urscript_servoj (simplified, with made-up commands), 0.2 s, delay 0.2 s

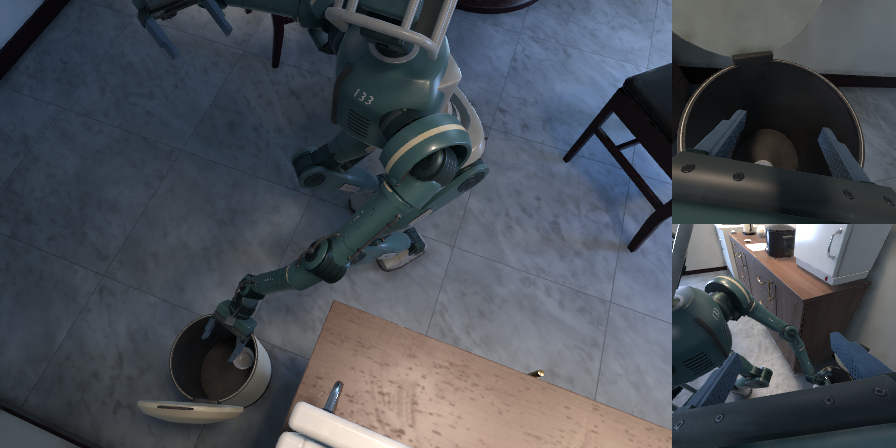R joints 89 36 -38 88 -43 91 -46, 386 -92 1061, -28 87 -40, 89 39 23, 110. L joints 55 12 -121 36 13 -44 -52, 627 273 368, 72 39 -58, 48 -88 1, 90. Torso joints 122. Camera 425 610 1707, -17 -37 -91, -92 40 0
right: servoj([1.5602, 0.6303, -0.6564, 1.5299, -0.7466, 1.5919, -0.8047])
right: rq_move(0)
left: servoj([0.9683, 0.2069, -2.1169, 0.6358, 0.2251, -0.7754, -0.9063])
left: rq_move(46)
set_torso([0.122])

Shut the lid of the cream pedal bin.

right: servoj([1.5610, 0.6300, -0.6563, 1.5288, -0.7464, 1.5924, -0.8045])
left: servoj([1.0340, 0.2368, -2.1344, 0.7058, 0.2971, -0.8086, -1.0209])
